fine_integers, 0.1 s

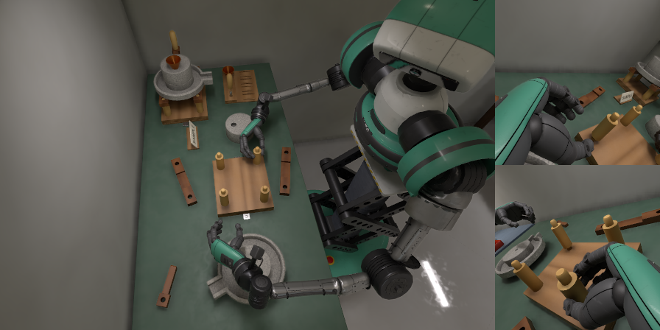R 402 -147 82, -18 88 -43, 97 23 6, 23, tips 16 28 124, 22 66 125, 5 67 125, -12 62 120, -27 64 109. L 546 148 156, -24 -86 -44, -95 29 -5, 36, tips 15 -21 125, 21 -72 125, 4 -72 125, -12 -73 122, -28 -75 110. Base. Camera 548 490 976, -10 -55 -83, -98 17 0
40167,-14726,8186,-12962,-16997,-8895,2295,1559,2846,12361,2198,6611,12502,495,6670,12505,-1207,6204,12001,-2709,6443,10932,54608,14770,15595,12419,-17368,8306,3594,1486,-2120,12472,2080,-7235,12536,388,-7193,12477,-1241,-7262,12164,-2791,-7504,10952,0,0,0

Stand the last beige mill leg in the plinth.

40182,-14710,7394,-12989,-16996,-8828,770,1459,5846,11161,2046,5062,12004,419,5694,12123,-1167,5829,11864,-2716,6437,10934,54674,14747,15554,12422,-17362,8298,3577,1470,-2125,12474,2076,-7230,12537,390,-7179,12475,-1238,-7268,12161,-2785,-7554,10949,-2,5,3
